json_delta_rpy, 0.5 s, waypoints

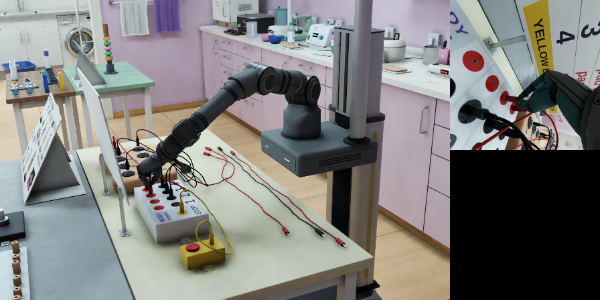R 643 136 863, -7 -50 -86, 99 -16 1, 0, tips 12 31 105, 14 45 106, 6 37 57. Base. Camera 919 1523 1456, -33 -88 -34, -93 36 -4

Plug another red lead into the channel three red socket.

{"arm": {"position": {"x": -2.2, "y": 0.2, "z": -17.7}, "rotation": {"roll": -0.3, "pitch": -2.2, "yaw": 0.0}, "thumb": {"thumb_x": 2.0, "thumb_y": 12.1, "thumb_z": -3.8}, "index": {"index_x": 1.9, "index_y": -12.0, "index_z": -4.9}, "middle": {"middle_x": 0.0, "middle_y": 0.0, "middle_z": -2.9}}, "base": {"forward": 0.0, "left": 0.2, "turn_left": 0.0}}
